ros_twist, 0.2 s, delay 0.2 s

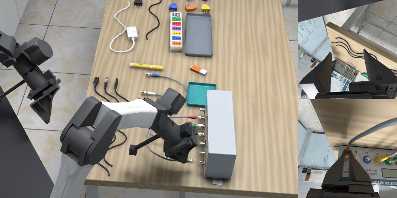R 526 -202 51, 54 -37 -75, 56 83 0, 10. L 230 112 96, 31 -61 -73, 31 79 -53, 75. Camera -42 -908 1210, 37 60 -71, 86 -51 2

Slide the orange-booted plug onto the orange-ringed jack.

right_twist: {linear: {x: 0.013, y: -0.019, z: -0.004}, angular: {x: 0.00, y: 0.00, z: 0.00}}
right_gripper: {position: 0.000}
left_twist: {linear: {x: 0.000, y: 0.000, z: 0.000}, angular: {x: 0.00, y: 0.00, z: 0.00}}
left_gripper: {position: 0.075}
